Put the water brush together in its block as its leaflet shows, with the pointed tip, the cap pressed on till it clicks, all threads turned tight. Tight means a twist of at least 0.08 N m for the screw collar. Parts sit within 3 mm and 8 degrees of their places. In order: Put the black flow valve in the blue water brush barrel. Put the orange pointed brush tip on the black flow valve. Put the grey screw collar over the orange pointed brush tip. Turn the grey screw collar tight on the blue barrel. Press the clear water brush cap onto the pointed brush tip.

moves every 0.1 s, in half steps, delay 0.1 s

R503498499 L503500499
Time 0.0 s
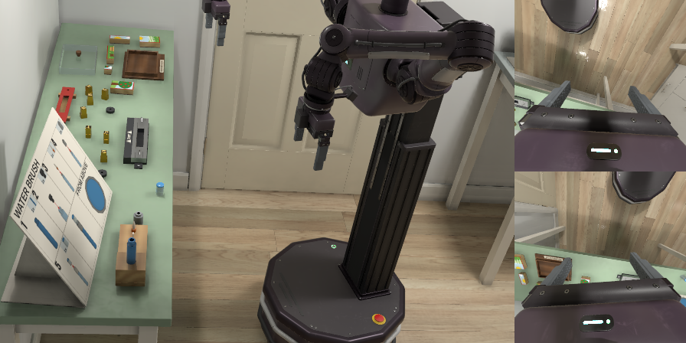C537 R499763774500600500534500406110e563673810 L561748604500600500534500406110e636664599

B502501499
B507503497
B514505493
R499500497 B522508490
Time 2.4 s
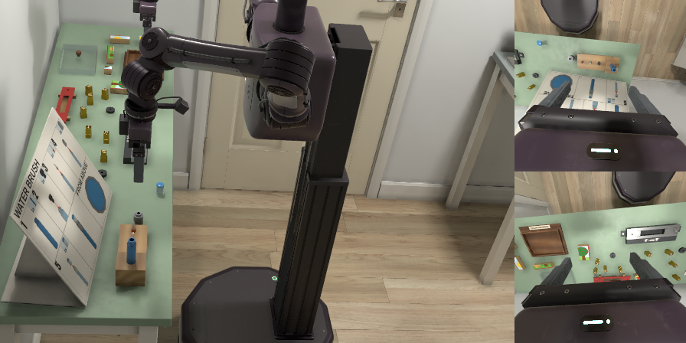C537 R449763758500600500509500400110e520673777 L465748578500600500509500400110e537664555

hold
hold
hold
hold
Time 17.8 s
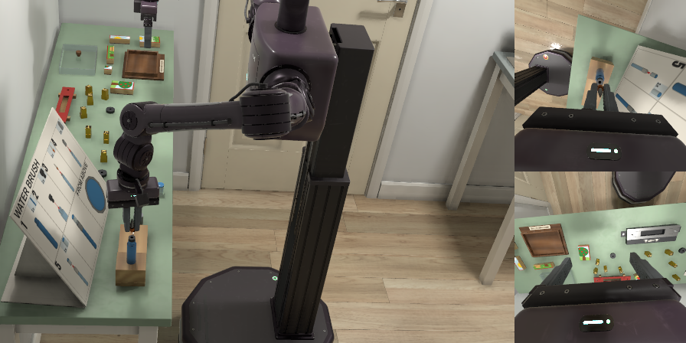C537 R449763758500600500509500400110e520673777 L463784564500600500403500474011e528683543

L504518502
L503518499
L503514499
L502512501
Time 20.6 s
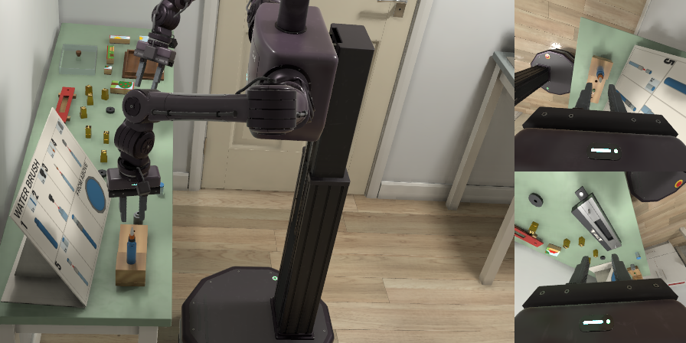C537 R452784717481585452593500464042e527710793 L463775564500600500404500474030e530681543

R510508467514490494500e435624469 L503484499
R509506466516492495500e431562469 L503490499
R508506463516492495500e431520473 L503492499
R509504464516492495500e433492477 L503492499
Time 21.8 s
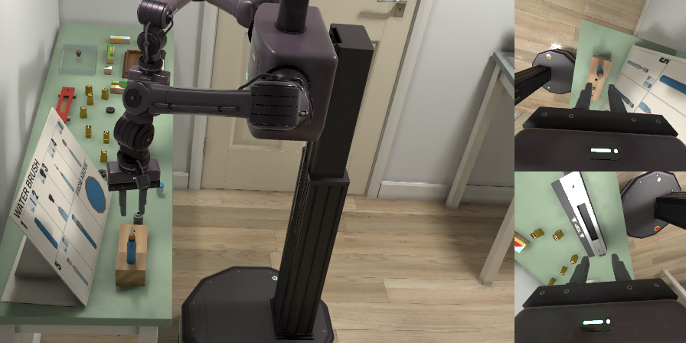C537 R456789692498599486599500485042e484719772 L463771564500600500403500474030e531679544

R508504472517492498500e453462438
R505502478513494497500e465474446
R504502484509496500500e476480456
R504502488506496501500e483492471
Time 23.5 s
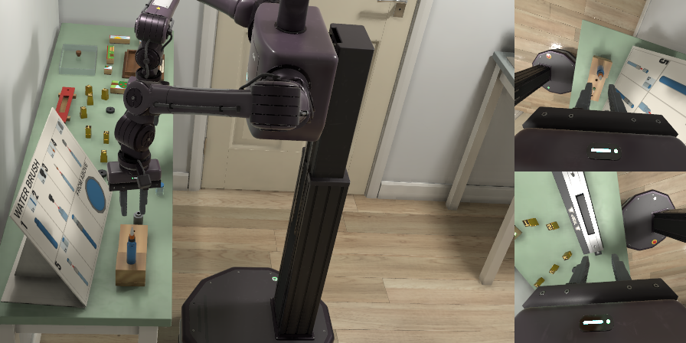C537 R457791684500600500600500492042e471709754 L464771563500600499404500473030e532679543

L505502491502500501500 B500538521
B500546525
B500551528
B500552528
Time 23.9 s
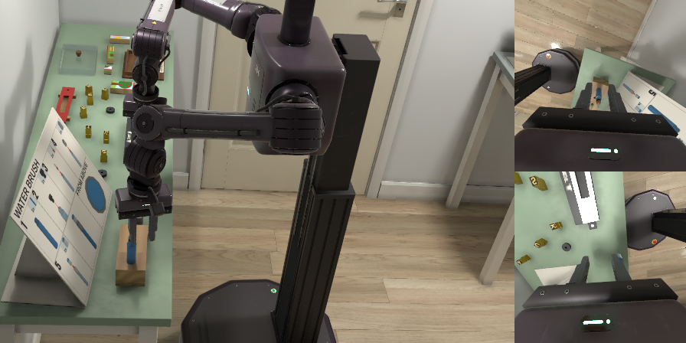C537 R459791654500600500600500500042e466709725 L474771534500600500406500466030e545679520

B500550527
B500544525
B500537521
B500527515
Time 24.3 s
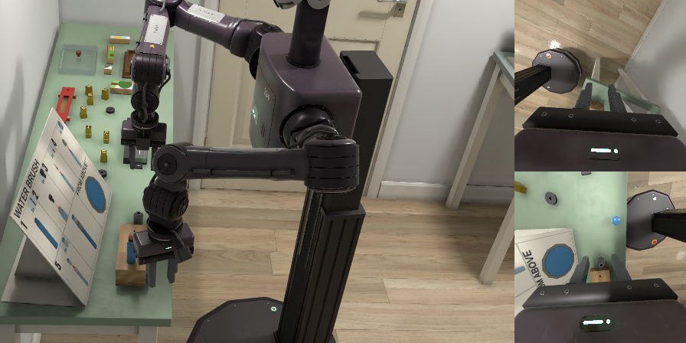C537 R461791628500600500600500507042e464709703 L486771510500600500409500459030e555679503

R501500507 B500516508
hold
hold
hold
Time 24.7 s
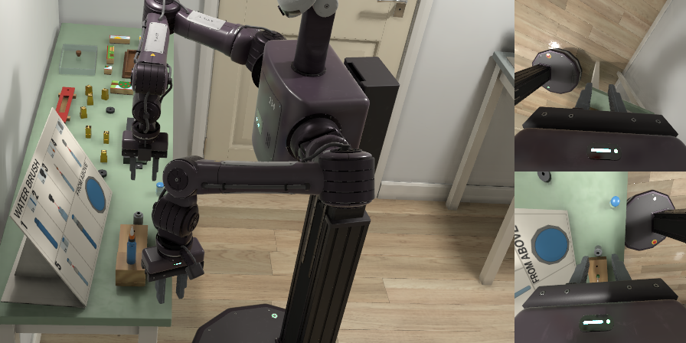C537 R463791621500600500600500509042e464710693 L489771503500600500410500457030e560679495

hold
hold
hold
hold
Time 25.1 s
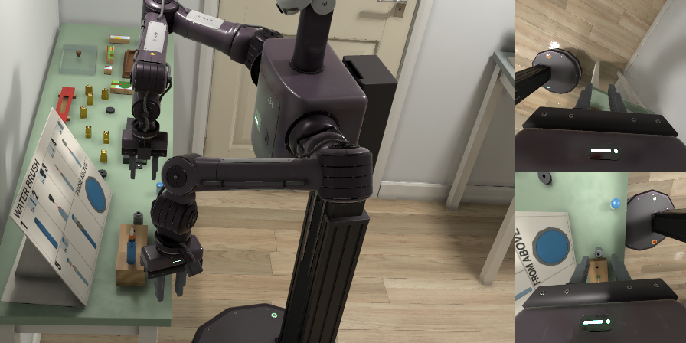C537 R463791621500600500600500509042e464709693 L489771503500600500410500457030e560679495

hold
hold
R499510497e497494487
R499524488e495488479
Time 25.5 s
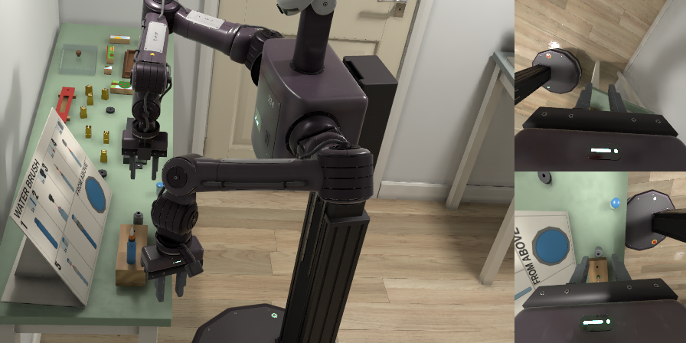C537 R463791621500600500600500509042e464709693 L489771503500600500410500457030e561679495

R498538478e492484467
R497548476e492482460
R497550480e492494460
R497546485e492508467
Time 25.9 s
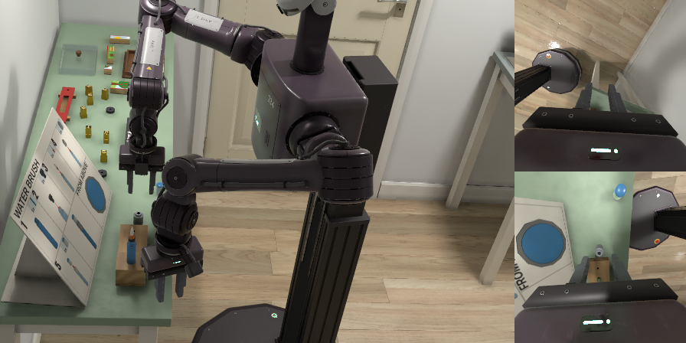C537 R462800616500600500600500509042e462706686 L489771503500600500410500457030e560679495

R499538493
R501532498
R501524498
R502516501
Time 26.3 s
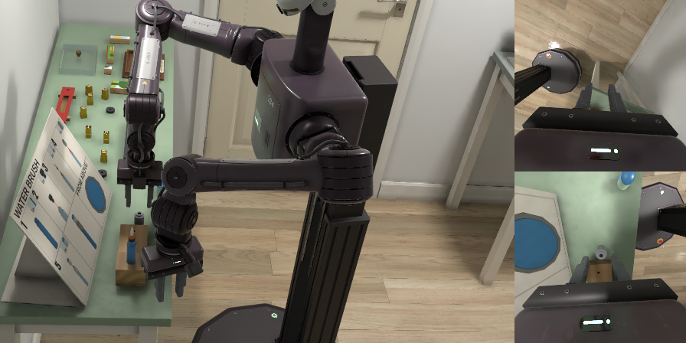C537 R461809614500600500600500509042e461709681 L489771503500600500410500457030e561679495

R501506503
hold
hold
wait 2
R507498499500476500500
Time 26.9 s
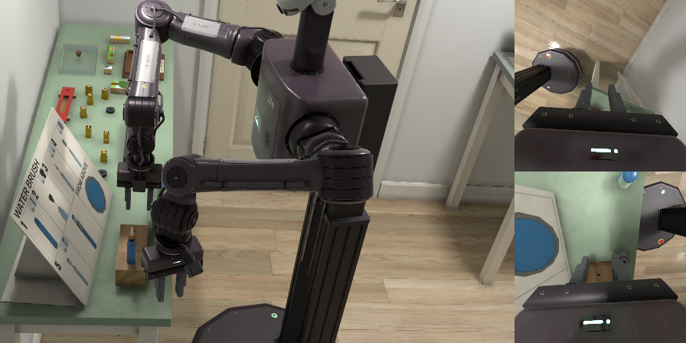C537 R461810614500600500600500509042e461710681 L489771503500600500410500457030e561679495

R513498497500452500500
R514498498500442500500
R516498499500440500500e500484487
R516498499500438500500
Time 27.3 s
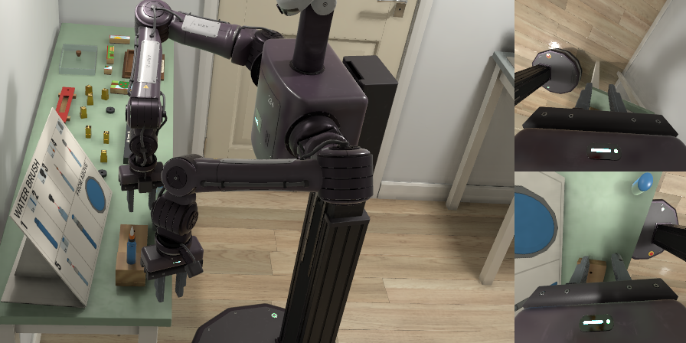C537 R463810613500600500590500543042e461707679 L489771503500600500410500457030e561679495

R514498498500438500500
R514498498500440500500
R514498498498440499500
R514498498498440499500
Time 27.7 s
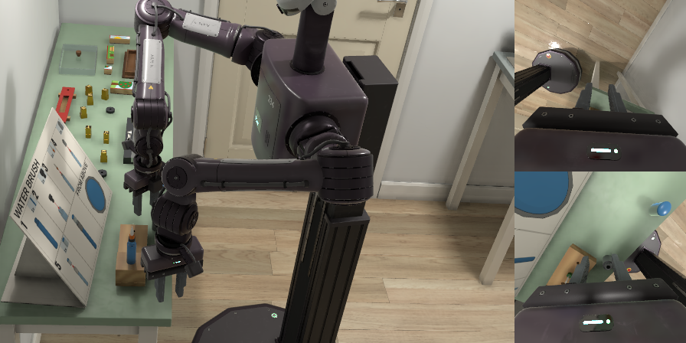C537 R467810612500600500560500580042e461705677 L489771503500600500410500457030e560679495

R514498498499440502500e502482483
R514498498499438502500
R514496498500438500500
R516498499500440500500
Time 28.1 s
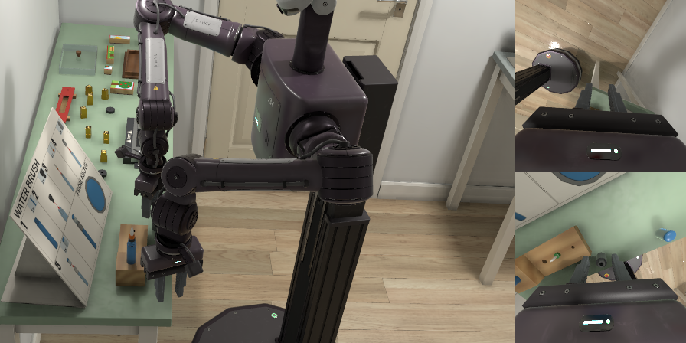C537 R469810611500600500523501597042e461702675 L489771503500600500410500457030e560679495

R516498499500440500500
R514498498500438500500
R514498498500440500500e503482486
R512502499500452500500e503484486
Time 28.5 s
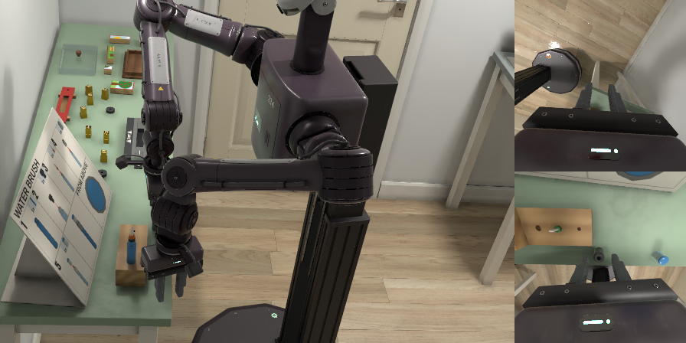C537 R472810611500600500475500597042e462700672 L489771503500600500410500457030e560679495

R509504500500466500500
R506504501500484500500
R504500502500496500500
R501500503
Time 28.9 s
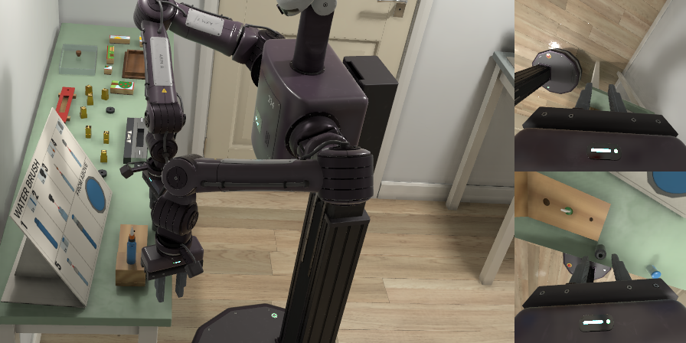C537 R474810610500600500450500587042e462698669 L489771503500600500410500457030e560679495

hold
hold
hold
R501514503
R501528503
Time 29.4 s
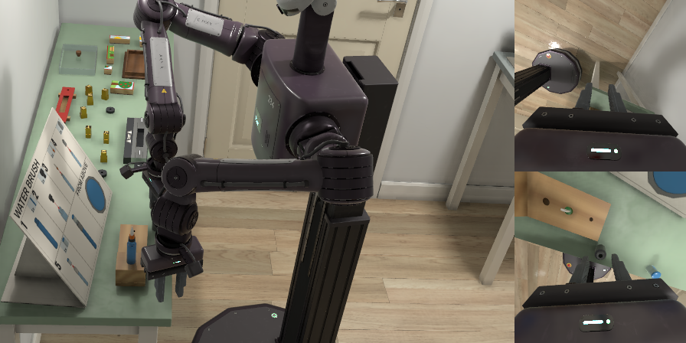C537 R474811610500600500450500587042e462698669 L489771503500600500410500457030e560679495

R499534502
R500534500
R502528501
R503518504
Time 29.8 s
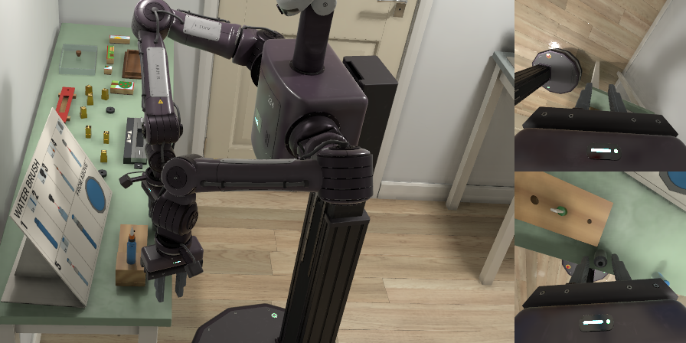C537 R474819610500600500450500587042e461704667 L489771503500600500410500457030e561679495

R503508504
hold
hold
R501498503498500499460
R501498503498500499460
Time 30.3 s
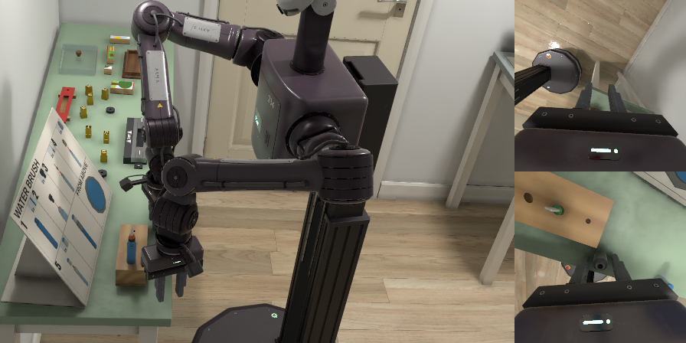C537 R474820610500600500450500587042e461704667 L489771503500600500410500457030e561679495

R501500503500500500460
hold
R502498501500500500461
R502498501
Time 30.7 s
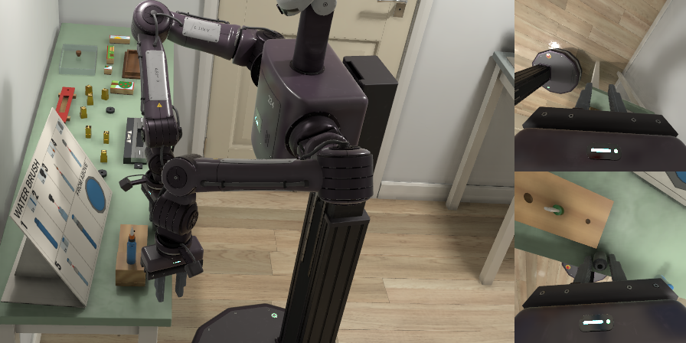C537 R474820610500600500450500587024e461704667 L489771503500600500410500457030e561679495

hold
hold
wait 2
R501486503 L500506518509496505512
R501470503 L496514538520490510500
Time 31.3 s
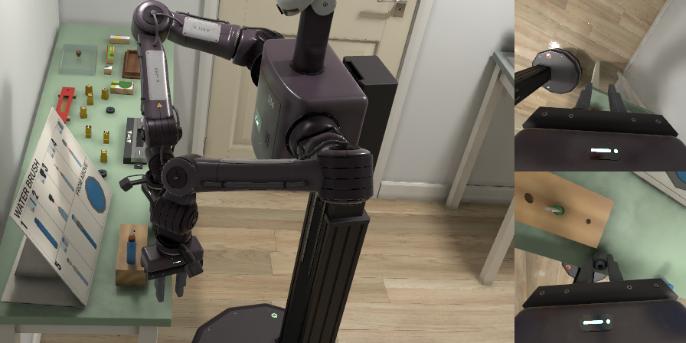C537 R474820610501600500450501587024e461704667 L489771503500600501410500457030e561679495

R502448501 L493524562529484517500
R501432498500496500500 L489532578538478522500
R500428491500478500500e514448503 L487534581541476526500
R497430485502460501500 L486532579539476529500
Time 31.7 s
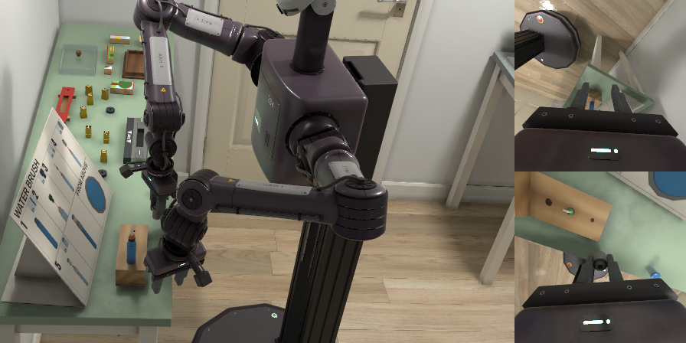C537 R473806609500600499444501583024e463695670 L486779520481594528418500443042e572699487

R497444480500456500500 L486526571534480526500
R498462483500462500500 L487520563528486524500e539658511
R494472486500464500500 L489518555523486521500e541630526
R495472484500460500500 L491520556525484522500e546602537
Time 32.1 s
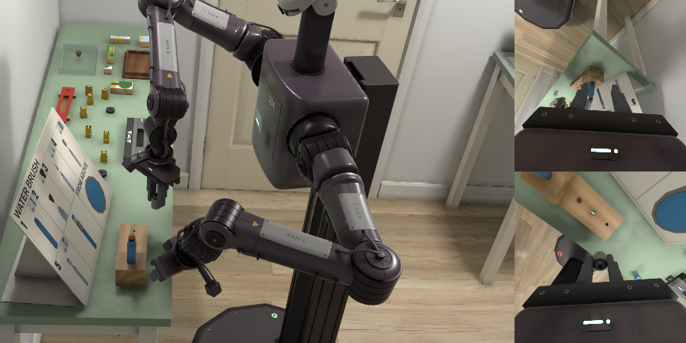C537 R472796605500600500421500561024e466687668 L483784533460580544426500432042e583733489

R496464478500450500500 L488524571529482531500e565610561
R497456471500440500500 L485528578533478537500
R495454470500436500500 L480532573531478536500
R495454470500436500500 L472536567526482532500
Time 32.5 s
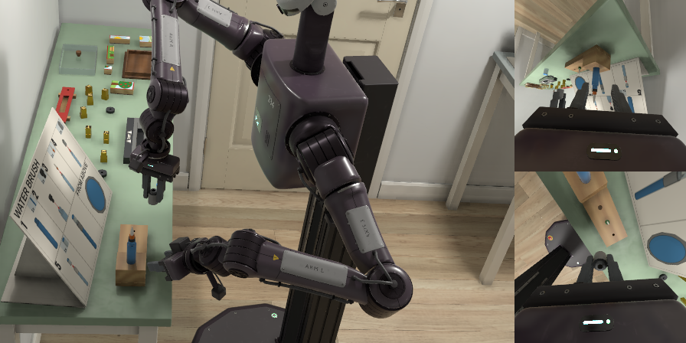C537 R471788599500600500404500528024e468682665 L480790547438559551436500423042e595752501

R491456469500436500500 L468538553517488524500
R491458466500434500500e526466471 L468538540511494517500
R491462461499434497500e527468465 L472532528508498511500
R490466454500436500500 L477526522504500509500
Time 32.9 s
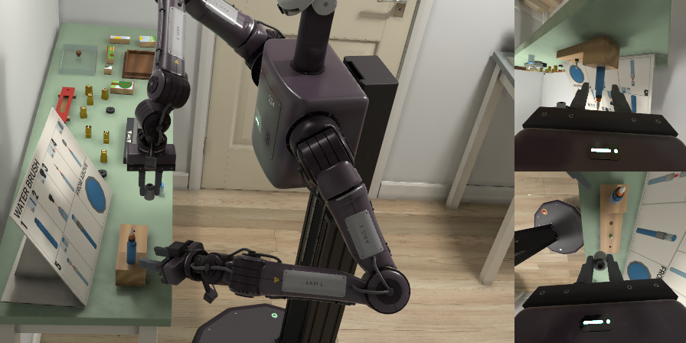C537 R469779592500600500403500477024e473675659 L473799557426541552443500418042e600766515

R488474444500436500500 L485518517
R487484437500436500500 L490512511501500503500
R487496435497442501500
R487504435497452501500 L500500504
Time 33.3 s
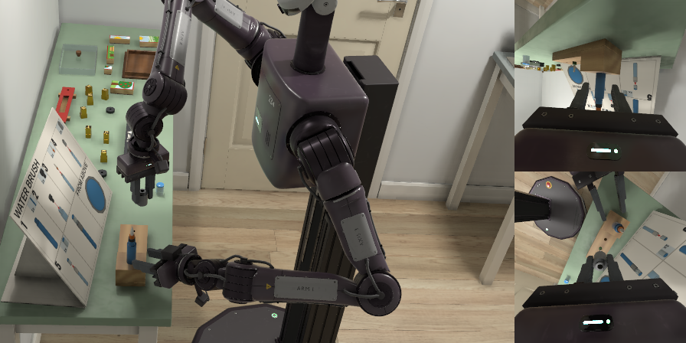C537 R466774578501600501425501434024e479671648 L469802560424538553443500418042e597770518

R488506444500462500500
R491504457500470500500
R493502469497478501500
R496500482497486501500
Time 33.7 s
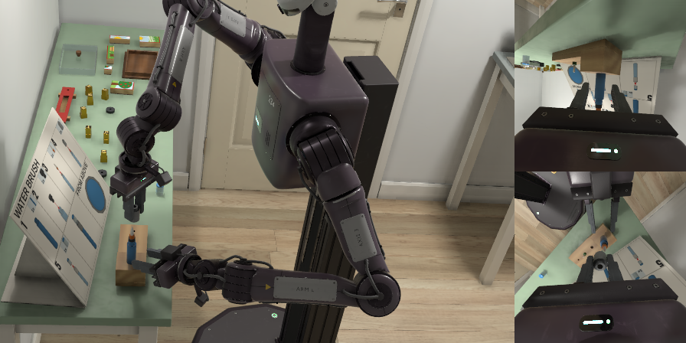C537 R463776565501600500447501415024e484673634 L469802560424538553443500418042e597770518

R498500495
R502500501500498500500
hold
hold
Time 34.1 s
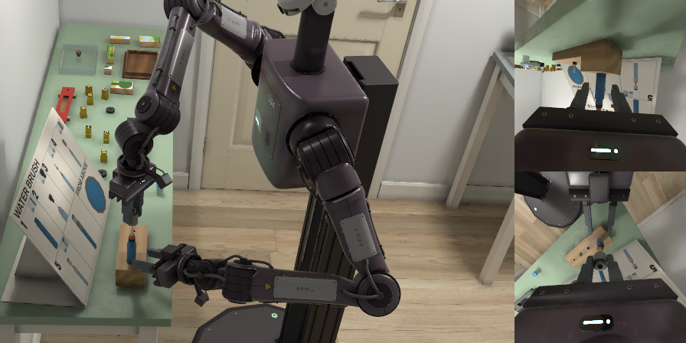C537 R463776564501600500450500413024e484674633 L469802560424538553443500418042e597770518

hold
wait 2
R501514503e489516494 L492500507
R504530502e481530493 L482500513
R501540503e477538493 L478500516
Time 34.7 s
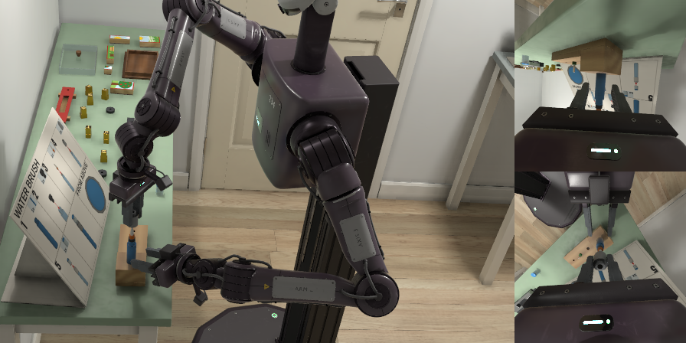C537 R463778564500600500450500413024e483675633 L468802561424538553443500418042e596771519

R501540503e477540493 L481500515
R503532504e483532494 L483498516
R503522504e489524494 L486496513
R504516502e492520494 L489498512
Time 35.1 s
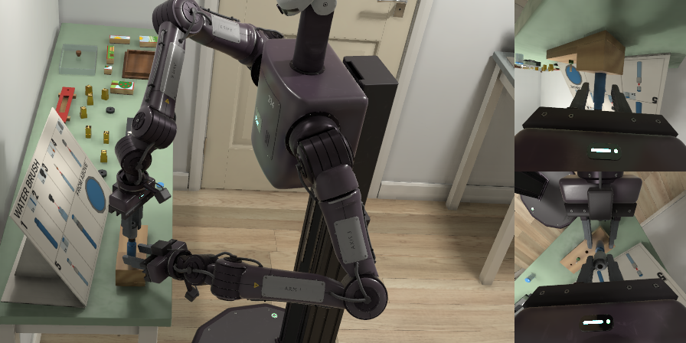C537 R463787564501600500450501413024e478683632 L463803564424538553443500418042e590775519

R504514502 L490498511
R503514504 L494498508
R501512503
R501506503
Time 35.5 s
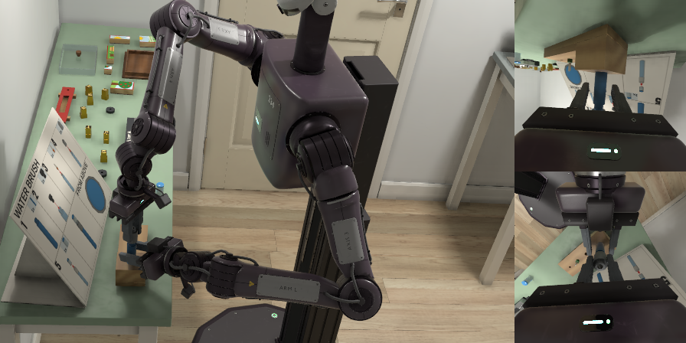C537 R463790564501600500450501413024e477685632 L461803565424538553443500418042e589776520

hold
L502500501
hold
hold
hold
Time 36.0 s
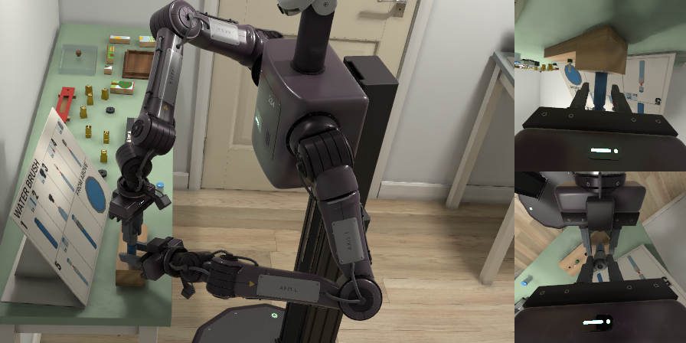C537 R463790564500600500450501413024e477686631 L461803565424538553443500418042e589776520

L501498503500500500475
hold
hold
hold
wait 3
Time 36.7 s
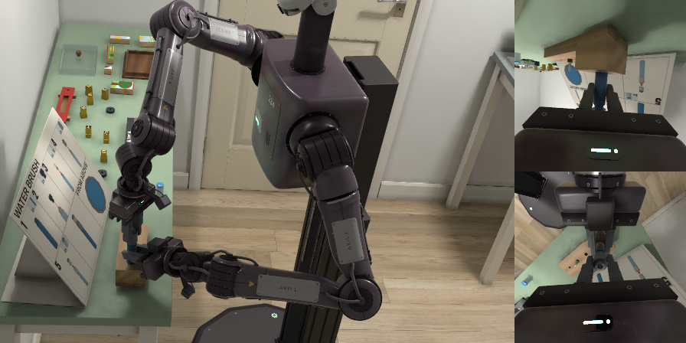C537 R463790564500600500450501413024e477686631 L461803565424538553443500418021e589776520

hold
R501500503500520500500 L502498501500500500494
R501502503500554500500
R501502503500582500500
R501502503500598500500
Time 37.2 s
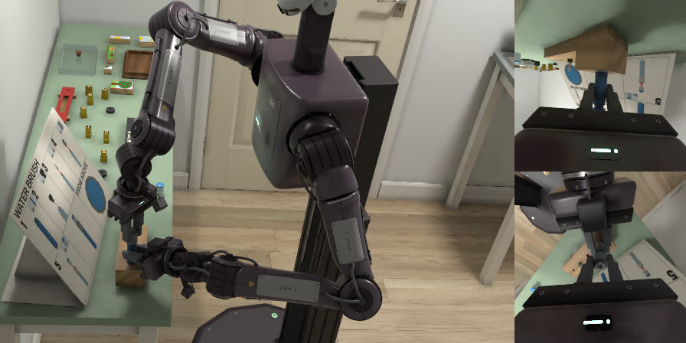C537 R463790564501600501434501425024e476687632 L461803565424538553443500418021e589776520

R501502503499606502500
R501502503499610502500
R501502503500610500500
R501502503500608500500
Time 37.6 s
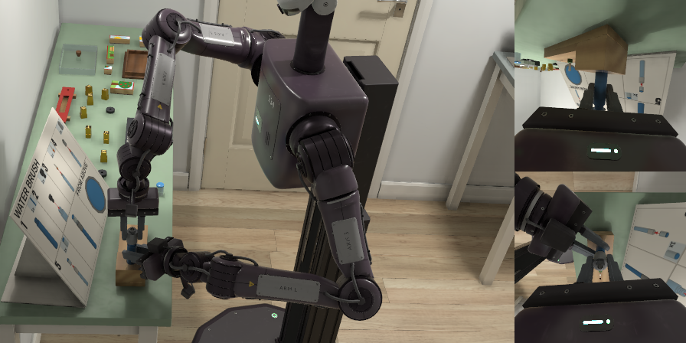C537 R463790564500600500400500493024e472694634 L461803565424538553442500418021e589776520

R501502503499608502500e491522504
R501502503499610502500e497508501
R501502503500610500500e500502500
R501502503500608500500e500502500
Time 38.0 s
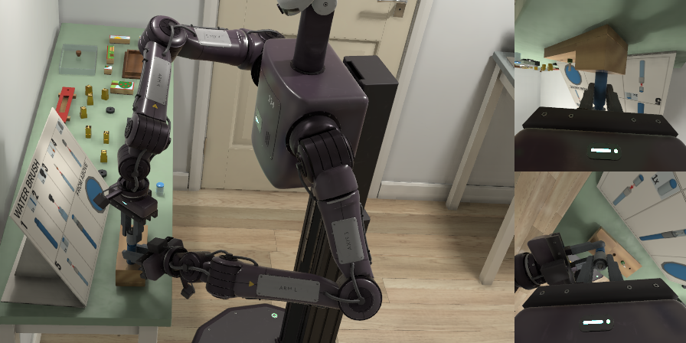C537 R463790564500600500428500569024e470698635 L461803565424538553443500418021e589776520

R501502503500608500500e500502500
R501502503500610500500e501502498
R501502503499610502500e499506497
R501502503499608502500e498506499
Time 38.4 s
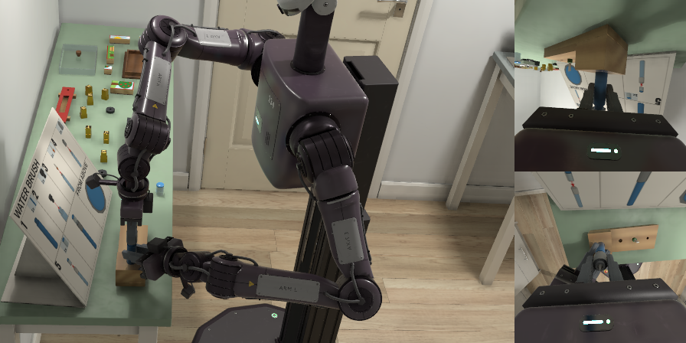C537 R463791564500600500503500600024e470698635 L461803565424538553443500418021e589776520

R501502503500608500500e501502498
R501502503500610500500e502500496
R501502503500610500500e501502498
R501502503500608500500e501502498
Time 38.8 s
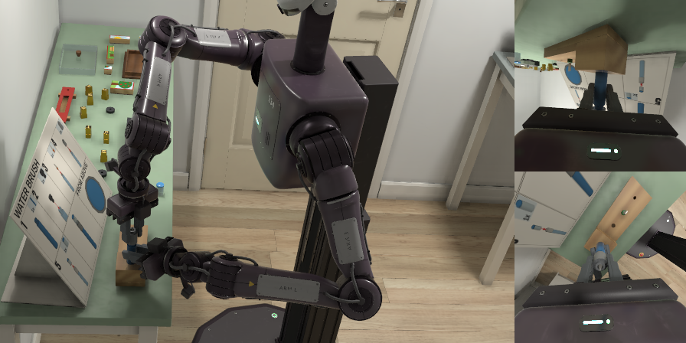C537 R463791564500600500576500565024e470698635 L461803565424538553443500418021e589776520

R501502503500608500500e502502496
R501502503500608500500e500506496
R503502504499604502500e501500498
R503502504499594502500
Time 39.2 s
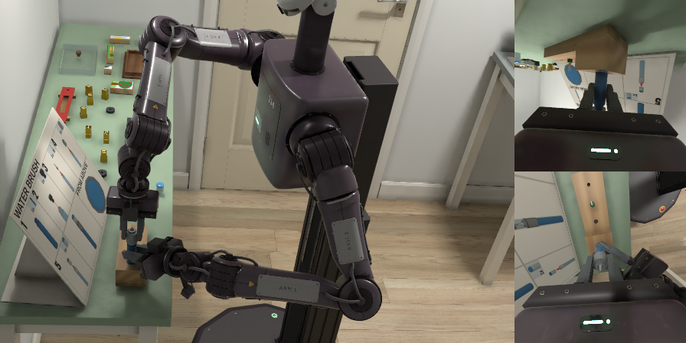C537 R463791564500600500599500488024e470699634 L461803565424538553443500418021e589776520

R501502503500568500500e499510497
R500502504500532500500
hold
hold
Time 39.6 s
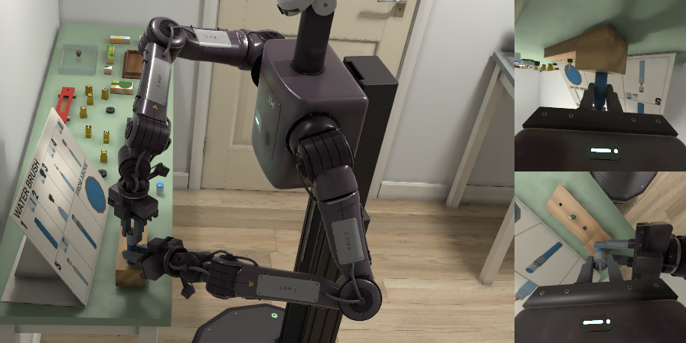C537 R463791564500600500581500441024e470699635 L461803565424538553442500418021e589776520

R501500503500500500510
hold
hold
hold
